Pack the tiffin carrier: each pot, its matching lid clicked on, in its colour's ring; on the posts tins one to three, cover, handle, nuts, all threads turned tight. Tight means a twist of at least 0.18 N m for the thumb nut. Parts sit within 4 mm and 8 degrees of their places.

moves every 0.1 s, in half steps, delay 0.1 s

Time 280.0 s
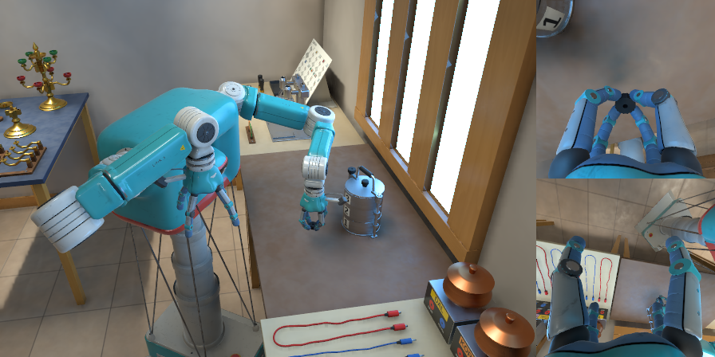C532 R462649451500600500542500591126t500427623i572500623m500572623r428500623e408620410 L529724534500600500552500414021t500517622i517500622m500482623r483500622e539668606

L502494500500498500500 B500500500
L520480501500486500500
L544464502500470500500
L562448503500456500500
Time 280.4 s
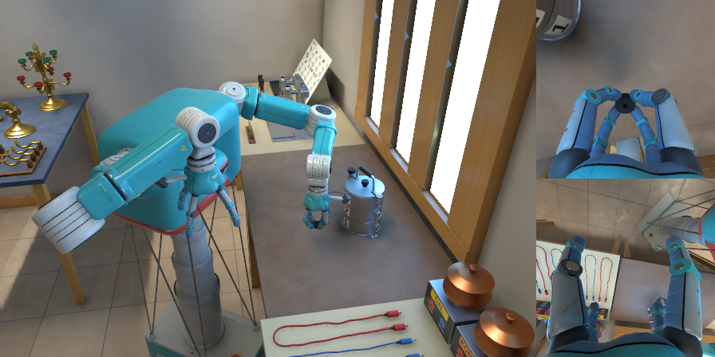C532 R463649451500600500542500591126t500427623i572500623m500572623r428500623e408620410 L533722533499600500558500419021t500517622i517500622m500482623r483500622e539667606

L574436503500446500500
L580432502500444498500
L580432502500444498500
L580430502500444500500
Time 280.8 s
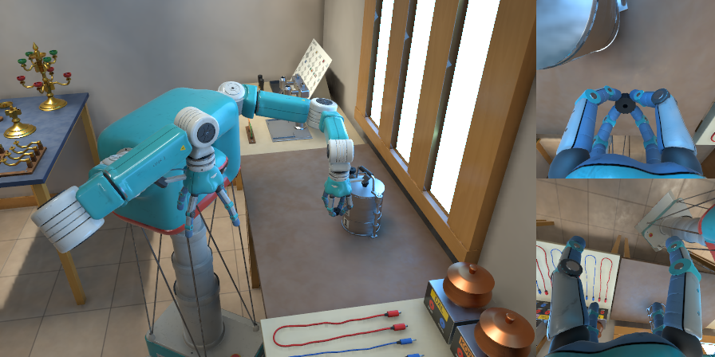C532 R462649451500600500542500591126t500427623i572500623m500572623r428500623e408620410 L549709534500600500585500447021t500517622i517500622m500482623r483500622e541660606

L582430502500444500500
L580434502500444498500
L576436501500446498500
L560448503500456500500
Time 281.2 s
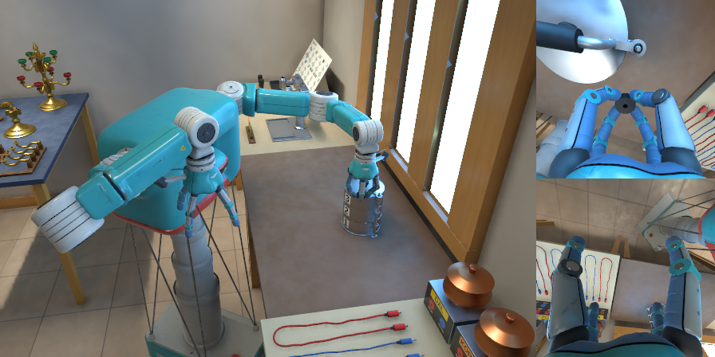C532 R462649451500600500542500591126t500427623i572500623m500572623r428500623e408620410 L568695534500600500599500488021t500517622i517500622m500482623r483500622e541651602

L544460502500468500500t500494497m500512494r509501496
L522478501500484498500
L506490500500494498500
L500496502
